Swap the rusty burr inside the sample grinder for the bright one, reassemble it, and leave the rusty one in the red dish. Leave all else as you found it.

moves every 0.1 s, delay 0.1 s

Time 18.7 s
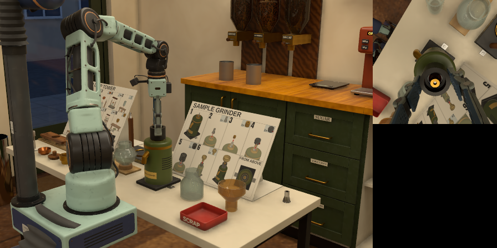C515 R470611648500600500466500594056e426517576

R501500500500447500500
R501500500500447500500
R501501500500446500500
R501501500500447500500
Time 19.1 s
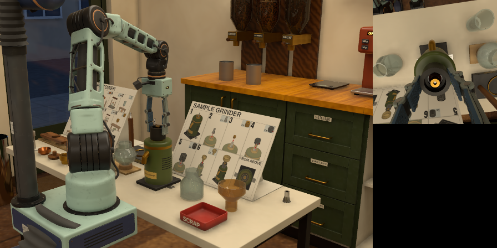C515 R471611648500600500408500540056e431516574

R501501501500447500500e507498497
R501501501500447500500
R501501501500447500500
R501501501500446500500
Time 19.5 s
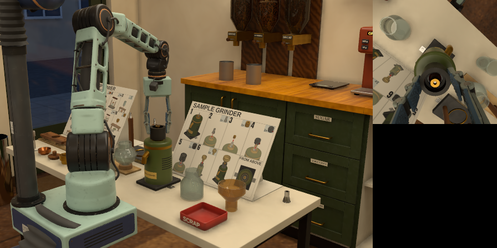C515 R471611648500600500408500461056e435515572

R500501501500446500500
R500501501500446500500
R500501501500446500500e505499498
R500501501500446500500
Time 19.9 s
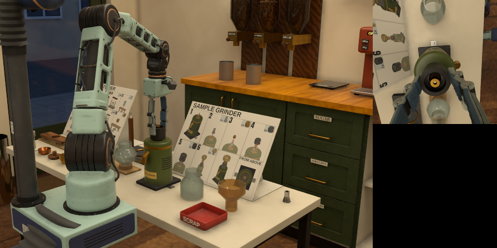C515 R471611648500600500465500406056e438514571

R500501501500446500500
R500501501500447500500
R499501500500447500500
R499501500500448500500
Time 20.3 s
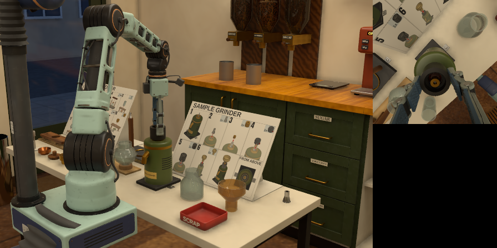C515 R471610648500600500545500410056e442514570

R499501500500456500500e502500498
R500501500500467500511
R500501500500482500500
hold
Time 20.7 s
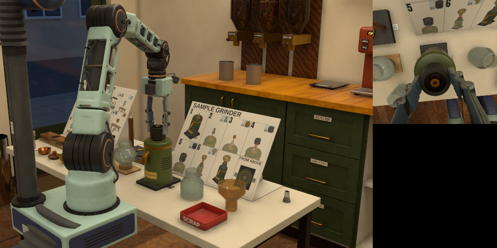C515 R471610649500600500587500450056e443514569

hold
hold
hold
hold
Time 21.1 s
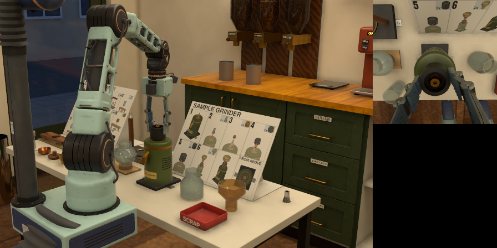C515 R471611649500600500588500452063e443514569

hold
R500500500500502500500
R500500500500512500500
R499500500500525500500
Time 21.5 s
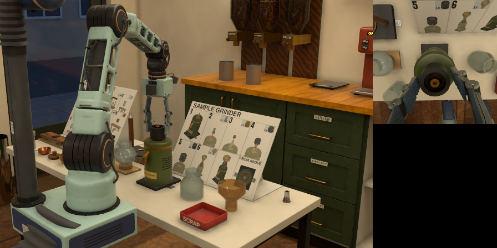C515 R471611649500600500586500449067e443514569

R499500500500539500500
R500500500500548500500
R501500500500551500500
R500500500500552500500
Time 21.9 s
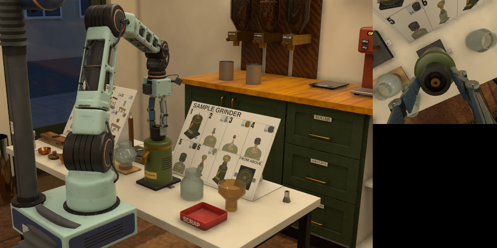C515 R471611649500600500541500409067e441514570

R500500500500553500500e490501503
R500500500500552500500
R499500500500552500500
R500500500500552500500
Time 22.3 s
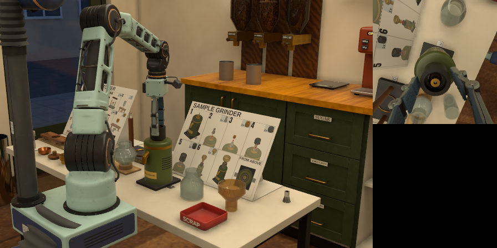C515 R471611648500600500463500407067e437514571

R500500500500552500500
R500500500500552500500e490502504
R500500500500552500500
R500500500500553500500
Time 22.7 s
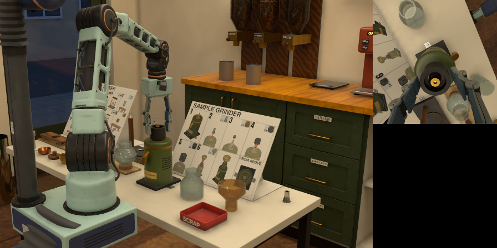C515 R471611648500600500408500462067e434515573

R501500500501553500500
R500500500500552500500e489503505
R500500500500552500500
R500500501500552500500
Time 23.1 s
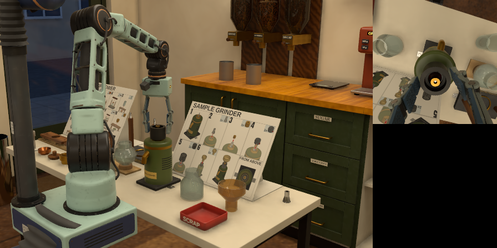C515 R471611648501600500408500540067e429516575

R500500500500552500500
R500500500500552500500e487505506
R500500500501552500500
R500500500501552500500
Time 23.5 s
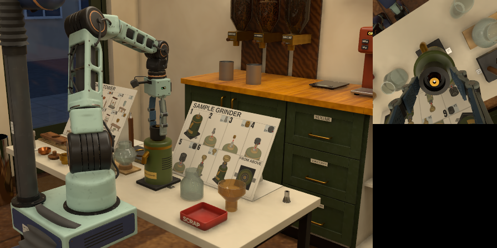C515 R471611649501600500465500593067e424518577

R500500500500552501500e486507508
R500500500500552501500
R500501500500551500500
R500500500500552500500
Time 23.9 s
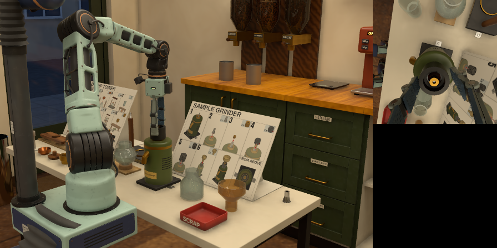C515 R471611649500600500542500591067e418521580

R500500500500552500500e484511510
R500500500500552500500
R500501500500552500500
R500500500500552500500
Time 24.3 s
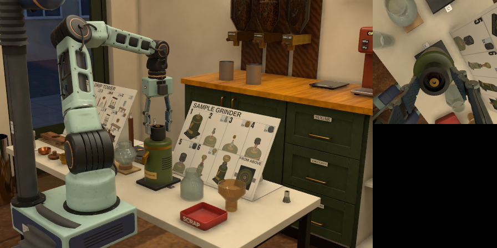C515 R471611648500600500594500534067e412526585

R500500500500552500500e485516512
R500500500500551500500
R500500501500542500500
R500500500500532500500
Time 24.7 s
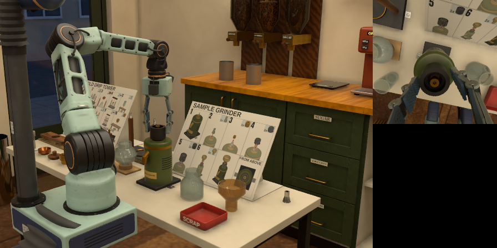C515 R471611649501600500591500458067e406532589

R500500500500518500500
hold
hold
R500500500500499500482
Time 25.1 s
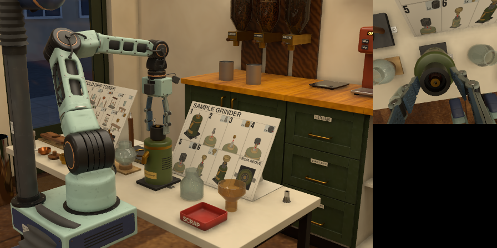C515 R471611649501600500579499439067e405534590

hold
hold
hold
hold
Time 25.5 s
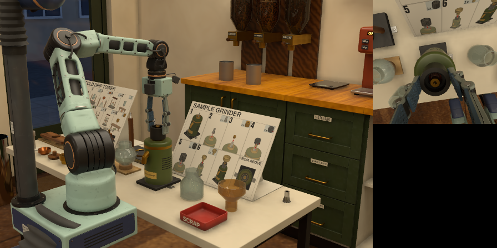C515 R471611649501600500580499439057e405534590

R500501500
hold
hold
R500501500500488500500
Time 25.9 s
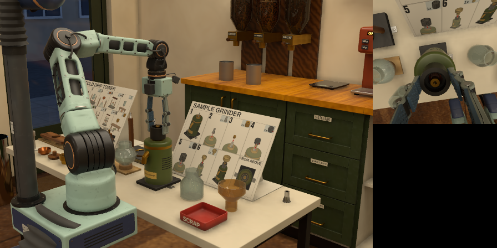C515 R471610649501600500580499440057e405534590

R500501500500474500500
R500501500500461500500e509489492
R500501500500452500500
R500501500500448500500
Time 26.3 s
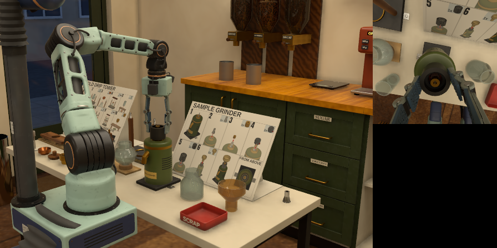C515 R471610649501600500599499490057e409529587

R501501499500447500500
R501501499500448500500e513488491
R501501500499448500500
R501501500499448499500
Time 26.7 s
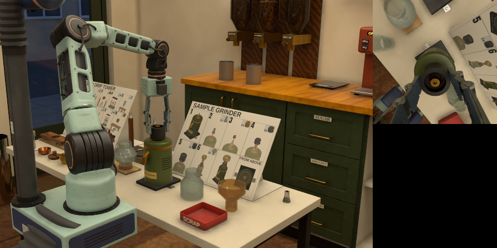C515 R470610649500600500577500564057e415523582

R501501500500447500500
R502501500500447500500
R502501500500448500500e513493493
R502501500500448500500
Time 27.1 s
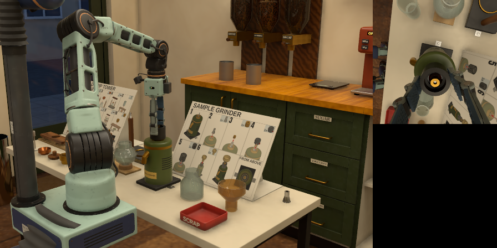C515 R470610648500600500507500600057e422519578

R502501501500448500500
R502501501500448500500
R502501501500448500500
R502501501500447499500e509498496
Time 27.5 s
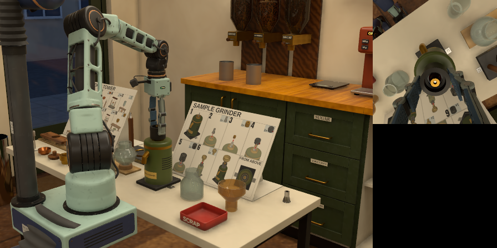C515 R470610648500600500434500575057e428516575

R502501502500448499500
R501501502500448499500
R501501502500447499500
R501501502500448499500
